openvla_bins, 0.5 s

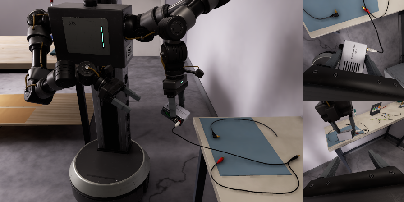R -72 9 912, 84 54 -3, -31 43 -85, 89. L 96 30 886, 10 94 33, -47 34 -81, 69. Camera 600, 1 -87 -49

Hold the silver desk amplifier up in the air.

159 140 130 125 122 137 206 90 129 134 139 94 124 138
